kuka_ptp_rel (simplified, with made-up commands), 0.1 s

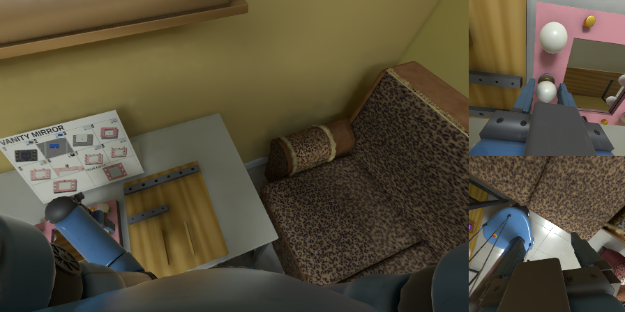R joints 99 -8 117 0 -109 -76, 32 -511 117, 0 0 -100, -40 -92 0, 94. L joints 54 -3 105 0 -102 146, 277 486 76, 0 -1 -100, -34 94 -1, 47. Torso joints 772. Base. Camera 100 3 884, 54 3 -84, 5 -100 0

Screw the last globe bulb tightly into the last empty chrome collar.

L: PTP_REL {A1 0.02, A2 -0.01, A3 0.08, A4 0.03, A5 -0.03, A6 6.29}
L: GRIP(41.2)
